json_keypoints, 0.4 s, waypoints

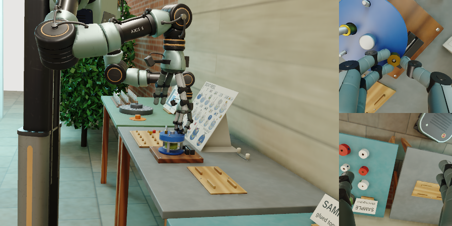R 384 -371 349, 3 0 -100, -50 87 -1, 126, tips 0 -75 146, 12 74 147, -12 74 147. L 432 315 125, 0 0 -100, 66 76 0, 11, tips 0 15 145, 12 -16 147, -12 -10 146. Base. Camera 407 -1477 519, -2 98 -18, 100 4 7
{"right": {"points": [381.1, -371.1, 468.5, 420.8, -434.0, 349.3, 347.6, -307.5, 347.8], "thumb": [0.0, -74.9, 145.6], "index": [11.5, 73.7, 146.7], "middle": [-11.5, 73.7, 146.7]}, "left": {"points": [431.7, 315.8, 244.7, 441.9, 326.9, 124.6, 421.7, 303.7, 124.7], "thumb": [0.0, 15.0, 145.4], "index": [11.5, -16.1, 146.7], "middle": [-11.5, -9.6, 145.7]}, "base": [0.0, 0.0, 0.000]}

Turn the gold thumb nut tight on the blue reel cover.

{"right": {"points": [380.6, -370.9, 468.7, 420.3, -433.8, 349.6, 347.1, -307.4, 348.0], "index": [11.5, 73.6, 146.8], "middle": [-11.5, 73.6, 146.8]}, "left": {"points": [429.8, 317.2, 244.4, 443.7, 333.3, 124.3, 415.3, 300.5, 124.5], "thumb": [0.0, 19.8, 145.4], "index": [11.5, -21.6, 146.7], "middle": [-11.5, -20.0, 146.5]}, "base": [0.0, 0.1, 0.000]}
